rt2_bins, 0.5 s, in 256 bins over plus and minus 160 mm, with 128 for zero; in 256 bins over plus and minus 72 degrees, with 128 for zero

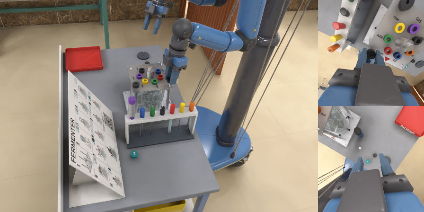R 428 -9 229, 23 35 -91, 84 -54 0, 50. L 315 338 219, 9 6 -99, 58 -81 0, 27. Base. Camera 358 1218 959, -1 -70 -72, -100 -6 7

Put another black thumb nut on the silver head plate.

0 128 128 128 128 128 128 120 127 128 119 128 128 128 254 128 128 128
